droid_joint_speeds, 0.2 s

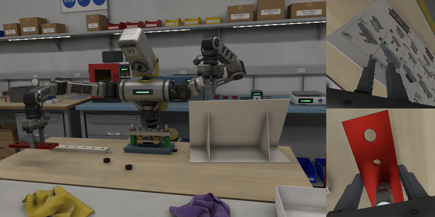R joints 105 48 -111 67 -77 86 -74, 540 -363 90, 0 0 -100, 100 2 0, 59. L joints 163 70 -131 100 -63 115 -112, 334 395 296, 0 0 -100, -66 75 0, 19. Torso joints 392. Base. Camera 1564 522 467, -95 -27 -19, -26 96 -4

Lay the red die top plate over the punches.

[0.47, 0.03, 0.18, 0.81, 0.10, 0.41, 0.79, 0.56, 0.00, 0.00, 0.00, 0.00, 0.00, 0.00, 0.00, 0.82, 0.000, 0.000, 0.000, 0.00]
